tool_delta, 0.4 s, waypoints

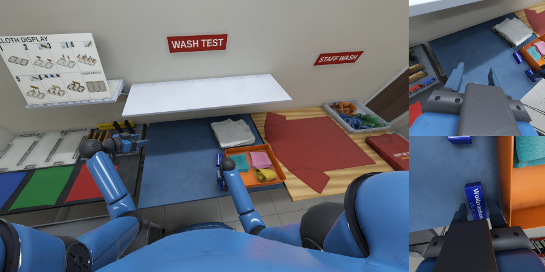R 117 850 304, 0 100 0, 100 0 10, 49. L -333 576 427, 42 62 66, 85 0 -53, 58. Base. Head -6 52. Camera 1671, 0 79 62, 100 0 0

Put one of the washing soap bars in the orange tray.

R500500520501500499500 L500500500499500501500 B500500500 E500500
